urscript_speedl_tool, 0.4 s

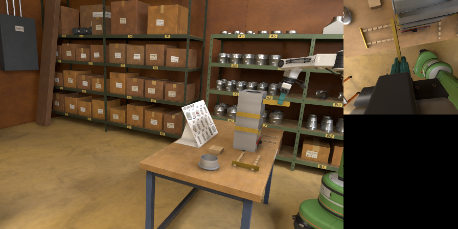R 680 245 1517, -18 98 10, 47 0 89, 6. Base. Camera 604, 1 22 97, 100 -4 0

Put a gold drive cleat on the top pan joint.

speedl(in_tool([0.015, 0.012, 0.011, 0.00, 0.00, 0.00]), a=5)
rq_move(254)
set_base([0.000, 0.000, 0.000])
